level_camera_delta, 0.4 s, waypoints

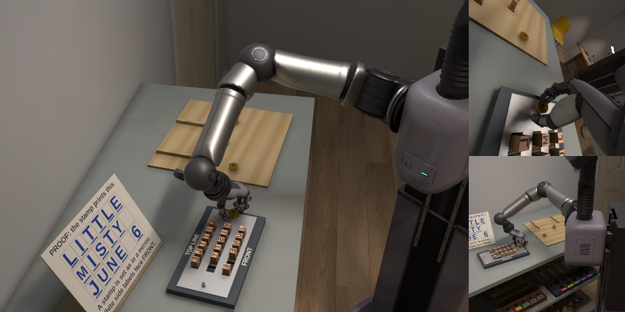R -5 897 958, 0 100 0, 76 0 65, 32, tips 13 17 105, 20 61 105, 5 62 105, -8 34 55. Base. Camera 935, 0 61 80, 100 0 0

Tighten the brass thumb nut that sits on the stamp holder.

R502500500500448500499t500501500i500498500m500499500r500501499 B500500500
